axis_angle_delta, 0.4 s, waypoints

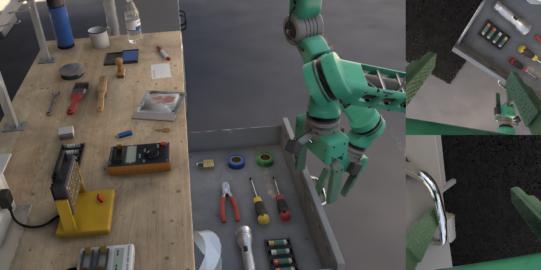R 96 -11 28, 39 1 -92, -92 1 -39, 104. L 345 214 346, 0 0 -100, 0 -100 0, 104. Base. Camera 823 802 991, -30 -76 -58, -91 40 -6

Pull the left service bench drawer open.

right position: -1.4 0.0 -0.4; rotation: -0.22 0.93 0.30 3.4
left position: -0.3 0.1 -0.1; rotation: 0.12 0.99 0.03 0.1
base: 0.0 0.0 0.0
